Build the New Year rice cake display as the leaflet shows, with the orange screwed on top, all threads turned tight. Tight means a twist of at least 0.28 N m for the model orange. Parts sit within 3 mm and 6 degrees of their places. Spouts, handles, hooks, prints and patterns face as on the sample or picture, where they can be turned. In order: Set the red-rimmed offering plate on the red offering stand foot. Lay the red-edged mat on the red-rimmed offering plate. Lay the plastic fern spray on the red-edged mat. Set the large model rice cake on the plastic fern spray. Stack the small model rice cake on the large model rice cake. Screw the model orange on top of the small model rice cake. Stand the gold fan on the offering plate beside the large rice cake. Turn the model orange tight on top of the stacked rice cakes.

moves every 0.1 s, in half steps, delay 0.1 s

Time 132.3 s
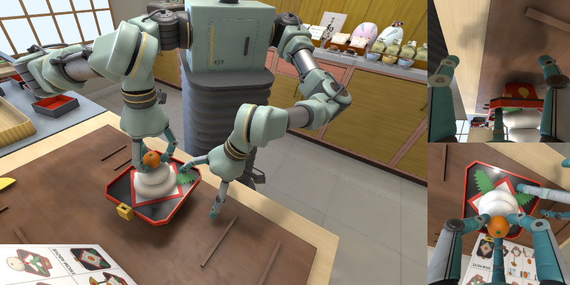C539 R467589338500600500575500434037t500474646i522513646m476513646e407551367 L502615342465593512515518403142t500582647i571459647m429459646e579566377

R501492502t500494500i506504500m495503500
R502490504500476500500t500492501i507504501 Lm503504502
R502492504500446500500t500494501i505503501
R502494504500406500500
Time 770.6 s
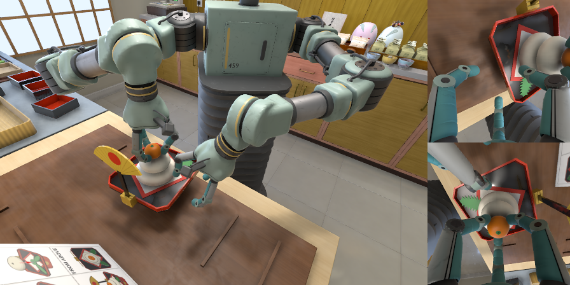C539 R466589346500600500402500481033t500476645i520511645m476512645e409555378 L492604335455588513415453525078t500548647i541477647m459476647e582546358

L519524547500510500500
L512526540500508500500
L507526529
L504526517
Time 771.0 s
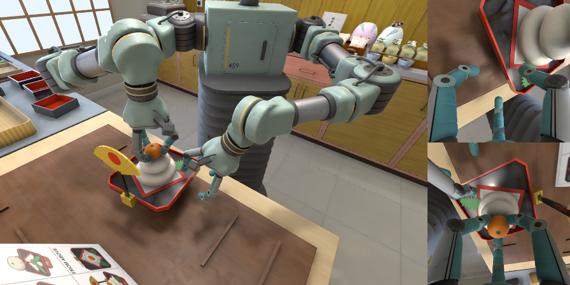C539 R466589346500600500402500481033t500476645i520511645m476512645e409555378 L496608342455588515417453529078t500548647i541477647m459476647e587548358

L502520506
L500516500
L500508493
L499504487
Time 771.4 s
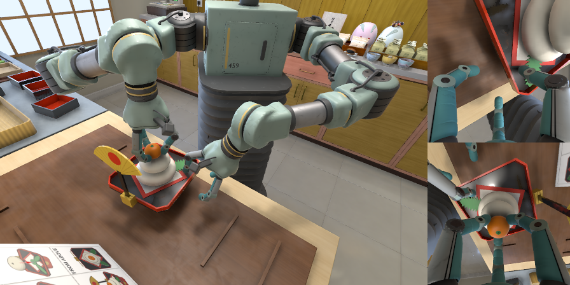C539 R466589346500600500402500481033t500476645i520511645m476512645e409555378 L496612344456588515417453530078t500548647i541477647m459476647e588551358

L498500482
L497498481
L496498479t500499500
Ri461481469m539476471 L494498480
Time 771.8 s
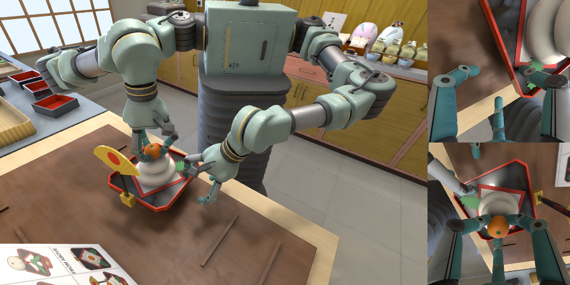C539 R466589346500600500402500481033t500476645i520512645m476512645e409555378 L496613341456588515417453530079t500548647i541477647m459476647e587551358

L494498483500500500500
L493498485t500499500
hold
L498500497
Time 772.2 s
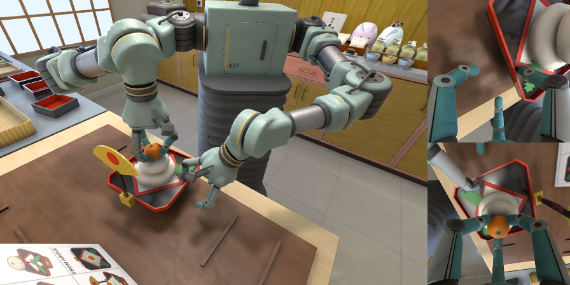C539 R466589345500600500402500481033t500476645i519512645m476512645e409555378 L495612338455588516417453530078t500547647i541477647m459476647e584551358

hold
hold
L503498505
L505498508
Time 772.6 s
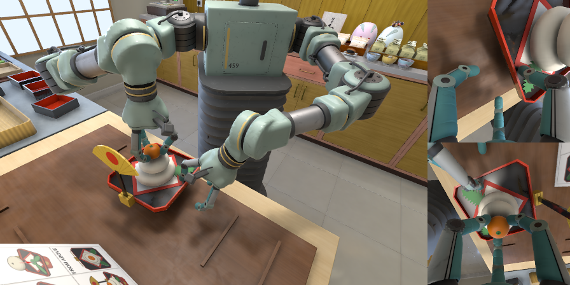C539 R466589345500600500402500481033t500476645i519512645m476512645e409555378 L494613337455588516417453530078t500547647i541477647m459476647e584551358

L507496515
L507496519
L508496523
L506498525
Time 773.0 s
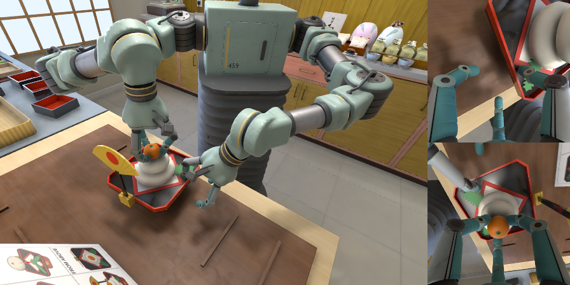C539 R466589345500600500402500481033t500476645i519512645m476512645e409555378 L495612339455588516417453530078t500547647i541477647m459476647e585551358

L503498524
L502498522t500501500
L501498521
L501498516
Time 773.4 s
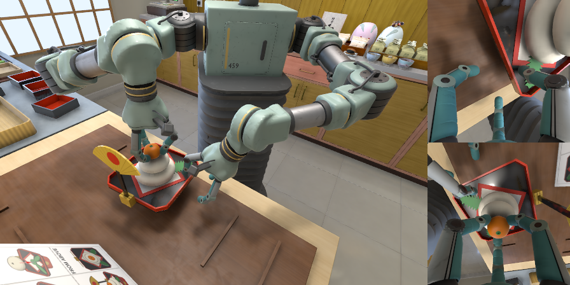C539 R466589345500600500402500481033t500476645i519513645m476512645e409555378 L496612343456588516417453530078t500547647i541477647m459476647e587551358

L500498512
hold
hold
Ri462479469m541477471
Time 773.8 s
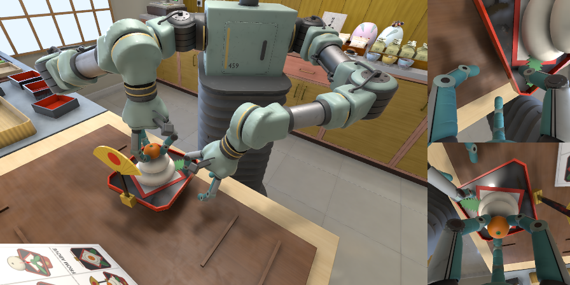C539 R466589345500600500402500481033t500476645i519513645m475512645e409555378 L496612344456588516417453530078t500547647i541477647m459476647e588551359

hold
hold
L500498500
L498500497500502500500
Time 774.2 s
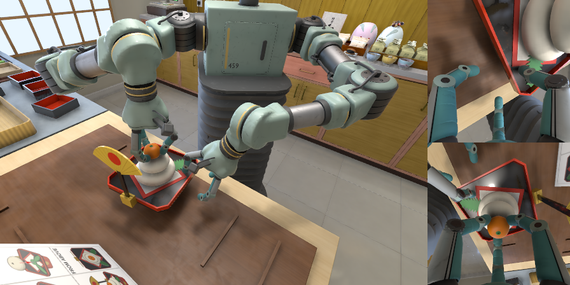C539 R466589345500600500402500481033t500476645i519513645m476512645e409555378 L496612344456588516417453530078t500548647i541477647m459476647e588551359

L498500489
L497500485500502500500
L498498482500502500500
L497498481500502500500t500499500
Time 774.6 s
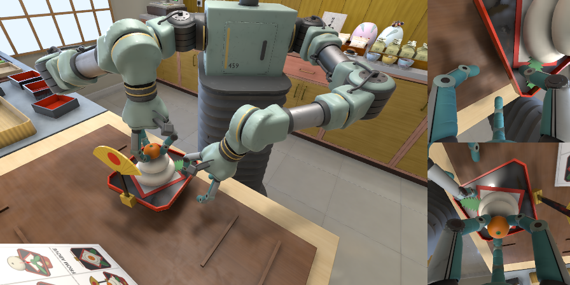C539 R466589345500600500402500481033t500476645i519513645m476512645e409555378 L495613343456588516417453531079t500548647i541477647m459476647e586551358

L496498479
L496498479500502500500
L493498478500502500500
L493498481
